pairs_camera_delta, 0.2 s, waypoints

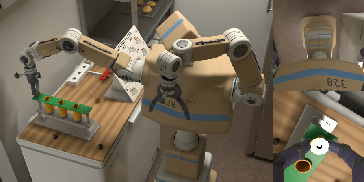R -525 11 1933, 4 78 63, -7 -63 78, 20, tips 0 -18 145, 0 19 146. L 126 84 1412, 5 78 63, -93 -19 31, 126, tips 0 75 146, 0 -74 147. Base. Camera 1390, -5 -78 -63

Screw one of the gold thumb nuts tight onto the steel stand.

R: position x=-2 y=-1 z=+1 rotation rx=+1.6 ry=+24.2 rz=+19.6 grip=-15 thumb thumb_x=+0 thumb_y=+32 thumb_z=-17 index index_x=+0 index_y=-46 index_z=-31 | L: position x=+0 y=+0 z=+0 rotation rx=-0.1 ry=+0.0 rz=+0.0 | base forward=+0 left=+0 turn_left=+0.0
